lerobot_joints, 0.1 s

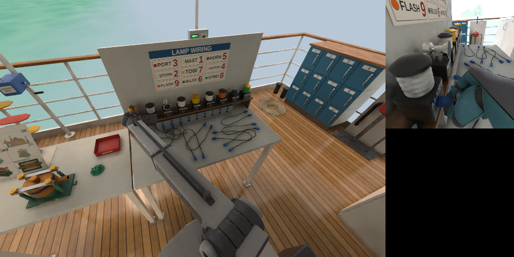R joints -16 85 241 -53 -78 142, 852 51 153, 64 -16 -76, -23 -97 1, 0, tips 12 39 120, 16 63 122, 7 33 70, -8 29 64, -17 31 57. Torso joints 673. Base. Camera 25 136 836, 64 -31 -71, -44 -90 0
{"j1.pos": -15.6, "j2.pos": 85.1, "j3.pos": 240.6, "j4.pos": -53.4, "j5.pos": -77.7, "j6.pos": 141.5, "grip.pos": 0, "thumb_x.pos": 11.6, "thumb_y.pos": 39.0, "thumb_z.pos": 120.2, "index_x.pos": 15.6, "index_y.pos": 62.8, "index_z.pos": 122.3, "middle_x.pos": 6.7, "middle_y.pos": 32.6, "middle_z.pos": 69.7, "ring_x.pos": -7.6, "ring_y.pos": 29.1, "ring_z.pos": 64.2, "little_x.pos": -17.2, "little_y.pos": 30.8, "little_z.pos": 56.8, "t1.pos": 673.5, "forward.pos": 0.0, "left.pos": 0.0, "turn_left.pos": 0.0}

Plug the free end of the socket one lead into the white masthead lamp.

{"j1.pos": -15.5, "j2.pos": 85.0, "j3.pos": 239.7, "j4.pos": -53.5, "j5.pos": -77.0, "j6.pos": 141.5, "grip.pos": 0, "thumb_x.pos": 20.8, "thumb_y.pos": 71.9, "thumb_z.pos": 100.8, "index_x.pos": 23.6, "index_y.pos": 23.7, "index_z.pos": 103.3, "middle_x.pos": 6.6, "middle_y.pos": 32.3, "middle_z.pos": 69.6, "ring_x.pos": -7.9, "ring_y.pos": 29.0, "ring_z.pos": 63.5, "little_x.pos": -16.7, "little_y.pos": 30.8, "little_z.pos": 57.4, "t1.pos": 673.5, "forward.pos": 0.1, "left.pos": 0.0, "turn_left.pos": 0.0}
